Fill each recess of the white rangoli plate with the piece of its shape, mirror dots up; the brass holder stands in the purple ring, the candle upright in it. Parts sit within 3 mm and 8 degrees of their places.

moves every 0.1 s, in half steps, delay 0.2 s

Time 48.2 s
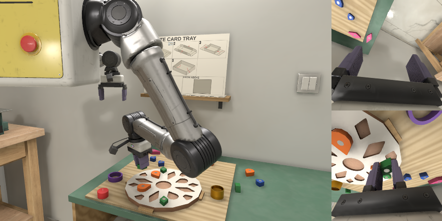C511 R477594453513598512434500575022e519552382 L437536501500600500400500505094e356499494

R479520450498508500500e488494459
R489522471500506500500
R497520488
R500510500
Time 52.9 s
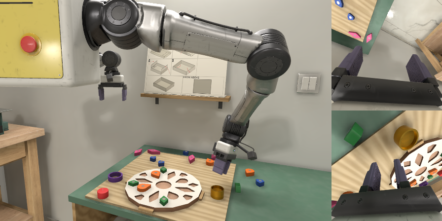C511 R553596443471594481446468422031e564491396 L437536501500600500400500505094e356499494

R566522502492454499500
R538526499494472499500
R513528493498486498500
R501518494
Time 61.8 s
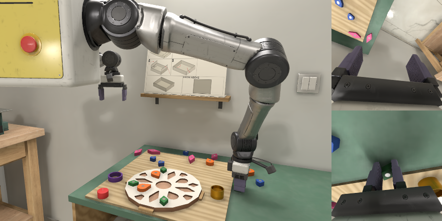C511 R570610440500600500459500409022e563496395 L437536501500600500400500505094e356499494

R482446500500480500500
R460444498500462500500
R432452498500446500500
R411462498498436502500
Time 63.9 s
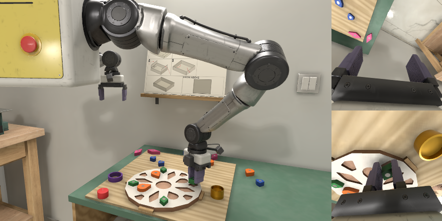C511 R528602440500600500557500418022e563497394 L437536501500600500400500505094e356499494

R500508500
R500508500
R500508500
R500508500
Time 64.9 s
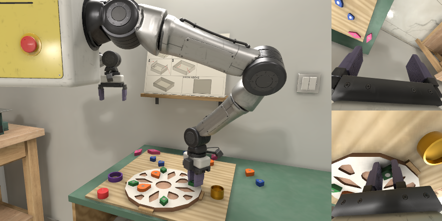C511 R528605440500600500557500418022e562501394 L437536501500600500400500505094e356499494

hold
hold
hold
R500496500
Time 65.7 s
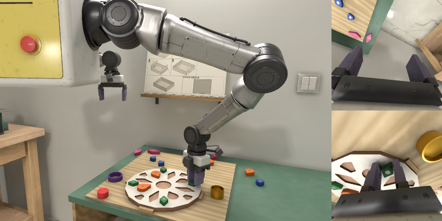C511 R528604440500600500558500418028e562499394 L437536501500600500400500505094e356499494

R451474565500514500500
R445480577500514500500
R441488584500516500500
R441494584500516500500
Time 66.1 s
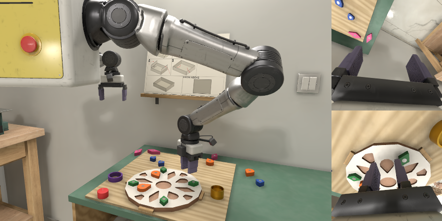C511 R521596451500600500551500414038e562501396 L437536501500600500400500505094e356499494

R439500584500516500500
R441504584500516500500
R441510582500516500500
R445516579500514500500
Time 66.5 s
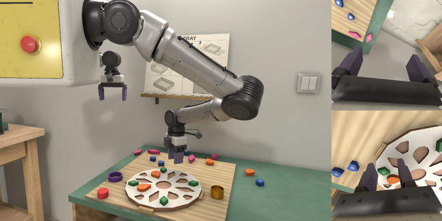C511 R508595469500600500541500409044e553520403 L437536501500600500400500505094e356499494

R452522569500514500500
R461524554502512498500
R473524537502508498500
R482520524500506500500
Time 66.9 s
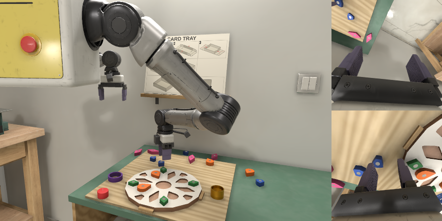C511 R497598485500600500530500405044e541534416 L437536501500600500400500505094e356499494

R493512513
R498504504
hold
hold
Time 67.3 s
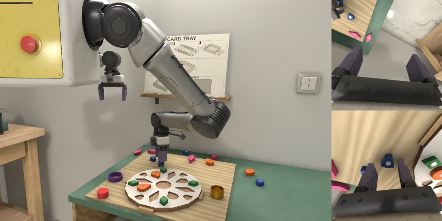C511 R494602489500600500527499404044e535539421 L437536501500600500400500505094e356499494

hold
R498512498
R498522498500502500500
R498524498
R498520500
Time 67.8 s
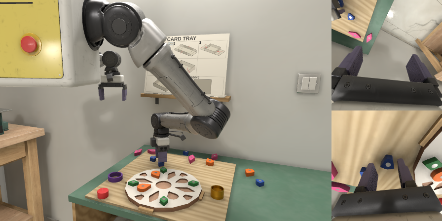C511 R494604489500600500527500404044e535539421 L437536501500600500400500505094e356499494

R500514500
R500508500
hold
hold
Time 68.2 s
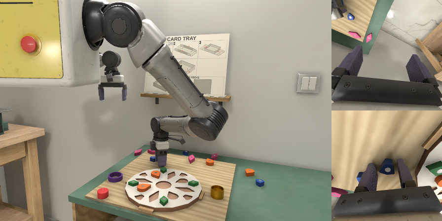C511 R494607489500600500526500404044e533541421 L437536501500600500400500505094e356499494

R500500500502500500460
R500500500502500500460
R500500500500500500460
R500500500500500500460
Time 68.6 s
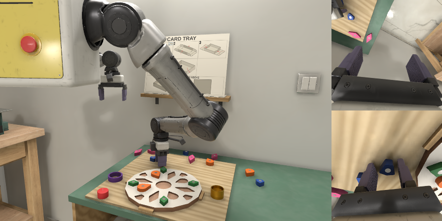C511 R494608489500600500526500404044e533541420 L437536501500600500400500505094e356499494

R500500500500500500466
R500500500
R500496500
R500478500
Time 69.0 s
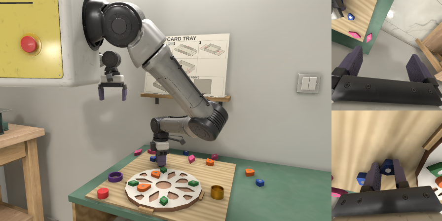C511 R494608489500600500526500404029e533541420 L437536501500600500400500505094e356499494

R500460498500502500500
R495454490500510500500
R488458477500520500500
R478464460498528500500
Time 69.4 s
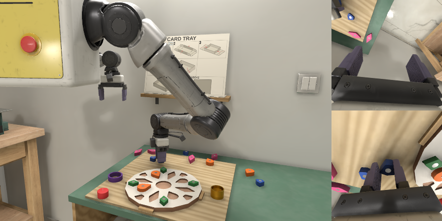C511 R493602488500600501525500403029e535539420 L437536501500600500400500505094e356499494

R473470446498532500500
R471478440500534500500
R468486437500534500500
R466498435500534500500
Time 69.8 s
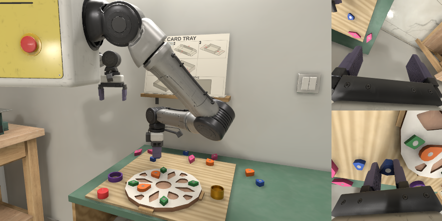C511 R489595481500600500507500400029e537539415 L437536501500600500400500505094e356499494

R466506437500534500500
R471514442498532500500
R473520448498530502500
R478526460500526502500
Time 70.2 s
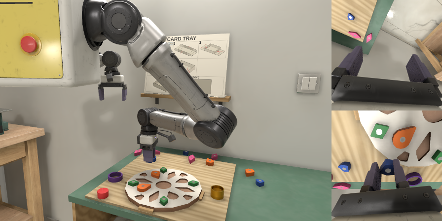C511 R482594466501600500478500402029e536541406 L437536501500600500400500505094e356499494

R486528473500520500500
R493526487
R498520496500504500500
hold
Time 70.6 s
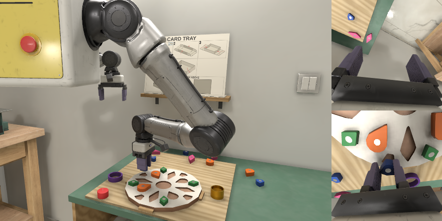C511 R478600458500600500462500408029e533545398 L437536501500600500400500505094e356499494

R502504500
hold
R500500500
hold
R500504500
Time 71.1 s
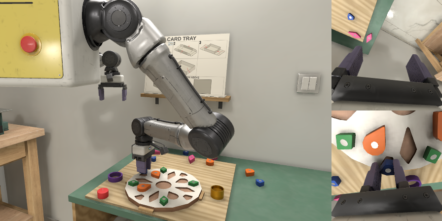C511 R478602458500600500461500408029e532545398 L437536501500600500400500505094e356499494

R500510500
R500510500
R500508500
R500508500
R500508500
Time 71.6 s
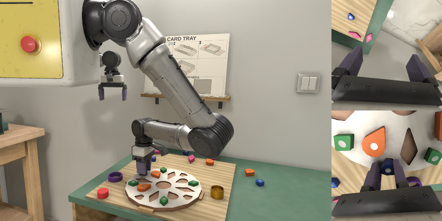C511 R478603458500600500461500408029e531546397 L437536501500600500400500505094e356499494

R500508500
R500508500e492504495
hold
hold
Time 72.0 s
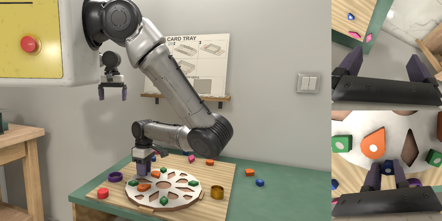C511 R478605458500600500461500408029e531546397 L437536501500600500400500505094e356499494

hold
hold
R500500500500500500510
R500500500500500500506
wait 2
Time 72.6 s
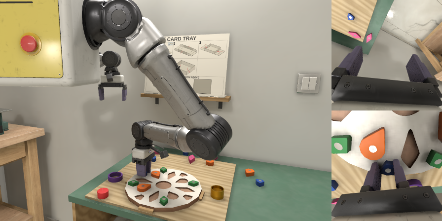C511 R477605458500600500461500408029e530546397 L437536501500600500400500505094e356499494

R500490500
R500472500
R501460514
R505460536500504500500
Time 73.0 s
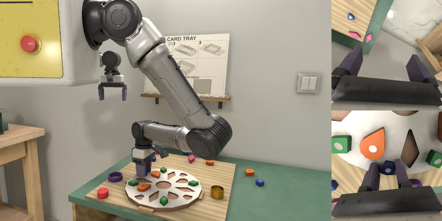C511 R477605458500600500461500408035e530546397 L437536501500600500400500505094e356499494

R509466559500510500509
R513474579500512500500
R516484591500512500500
R516492595500512500500
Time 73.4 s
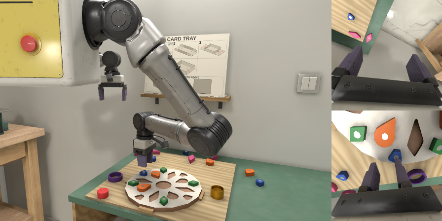C511 R479597465500600500458500409035e531546402 L437536501500600500400500505094e356499494

R514502593500514500500
R514512593500514500500
R513518583500512500500
R512522569502510498500
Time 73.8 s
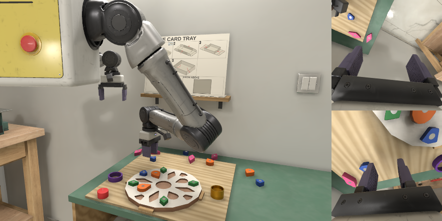C511 R482595485500600500450500414044e526548416 L437536501500600500400500505094e356499494

R508526549502508498500
R505526530
R503520516500502500500
hold
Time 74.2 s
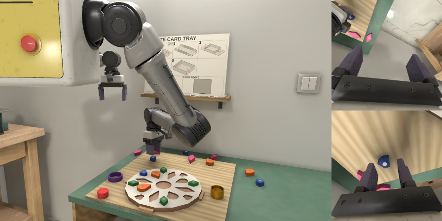C511 R485599500500600500443500418044e520549426 L437536501500600500400500505094e356499494

R500502502
hold
hold
R500510498502502500500
R498522498
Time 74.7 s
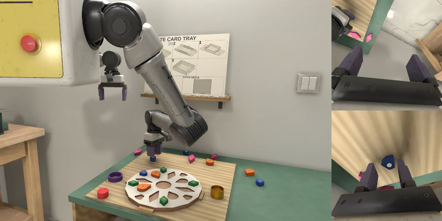C511 R485602502500600500442500418044e518549428 L437536501500600500400500505094e356499494

R498526498
R498520500
R500514500
R500508500500500500460
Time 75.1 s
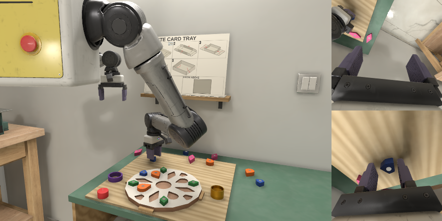C511 R485605502501600500441501419044e517550427 L437536501500600500400500505094e356499494

R500504500500500500460
R500500500500500500460
hold
R500500500500500500463
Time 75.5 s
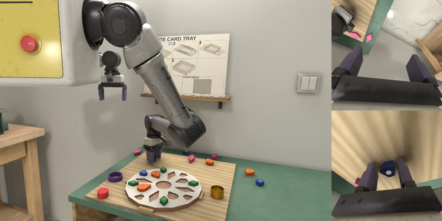C511 R485608502501600500441500419044e517550427 L437536501500600500400500505094e356499494

hold
R500496500
R500478500
R504460498500498500500
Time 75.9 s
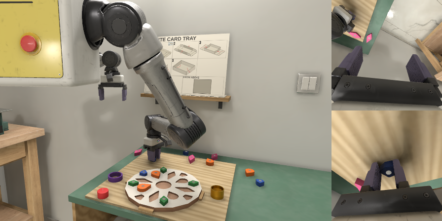C511 R485608502501600500442500419029e517550427 L437536501500600500400500505094e356499494

R517452482500484500500
R531454463500468500500
R547462440498454500500e568468454
R558472427498446500500
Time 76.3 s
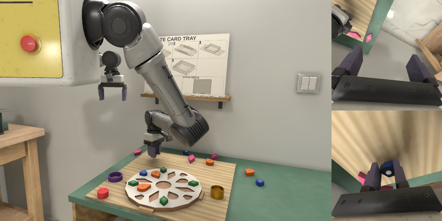C511 R486601500501600501445501416029e521548426 L437536501500600500400500505094e356499494

R563480420498444500500
R565488420498444500500
R565498420500444502500
R563506418500446502500
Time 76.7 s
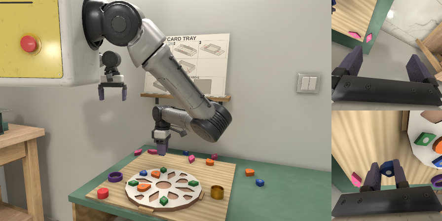C511 R496594488501600501475501403029e537539415 L437536501500600500400500505094e356499494

R561512422500448500500
R554518433498452500500
R544524448498460500500
R531528461500468500500
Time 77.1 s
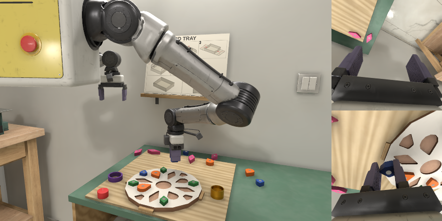C511 R511595468500600501521501402029e552523402 L437536501500600500400500505094e356499494

R516526477500482500500
R507522491500494500500
R502512500
hold
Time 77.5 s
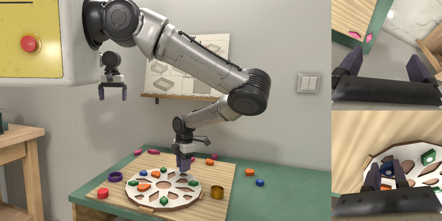C511 R518599460500600500543500410029e556515398 L437536501500600500400500505094e356499494

R500500500
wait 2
R500504502
R500510502
R498512502
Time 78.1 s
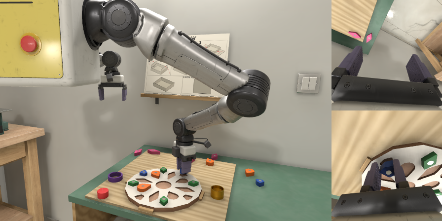C511 R518602459500600500543500410029e555516398 L437536501500600500400500505094e356499494

R498510500500498500500
R500508500
R500506500
R500508500
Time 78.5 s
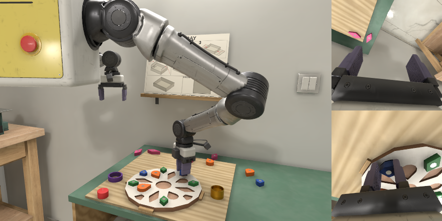C511 R518604460500600500544500410029e554518398 L437536501500600500400500505094e356499494

R500508500
hold
R500502500
hold
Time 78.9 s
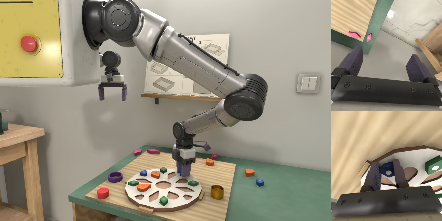C511 R518605460500600500544500410029e554519398 L437536501500600500400500505094e356499494

hold
R500502500500500500510
R500502500500500500506
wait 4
R500492500
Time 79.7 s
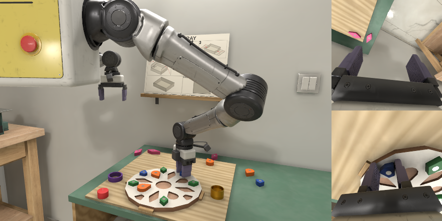C511 R518606460500600500544500410035e554519398 L437536501500600500400500505094e356499494

R500474500
R512460499
R538458497
R566462494500500500509
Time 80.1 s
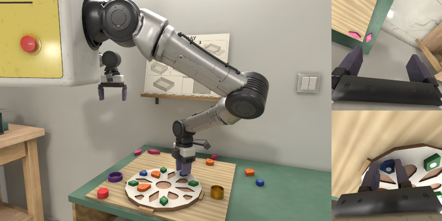C511 R518603460500600500544500410035e555518398 L437536501500600500400500505094e356499494

R590470492500498500500
R604478491
R610484490500498500500
R610490490
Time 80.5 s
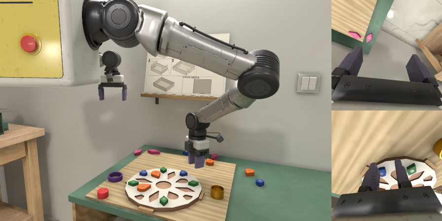C511 R530595458500600500545500410035e561504397 L437536501500600500400500505094e356499494

R610498492500498500500
R610504490
R610508490500498498500
R608512490500498498500
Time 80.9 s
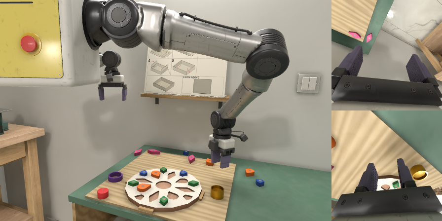C511 R554593456500600500546500411044e564491398 L437536501500600500400500505094e356499494

R604520491500498500500
R598526491500498500500
R582530493
R562532495500498498500
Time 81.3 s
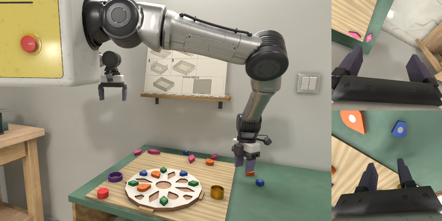C511 R580597453500600500547500412044e564492398 L437536501500600500400500505094e356499494

R540532496
R524526498
hold
hold
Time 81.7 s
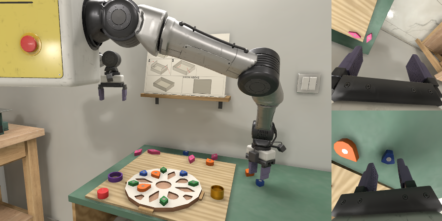C511 R591602452500600500548500412044e561502398 L437536501500600500400500505094e356499494

hold
hold
R500512500
R502522498
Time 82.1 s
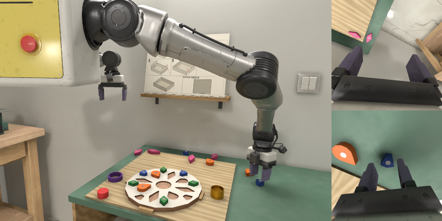C511 R592604452500600500548500412044e561504399 L437536501500600500400500505094e356499494

R500526498
R498522500
R500514502
R500508500
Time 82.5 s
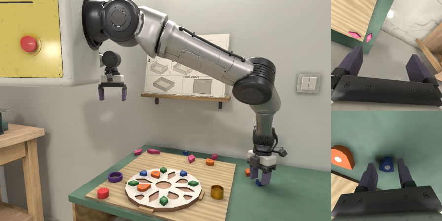C511 R593608452500600500548500412044e559508400 L437536501500600500400500505094e356499494

hold
hold
R500500500500500500460
R500500500500500500460
R500500500500500500460
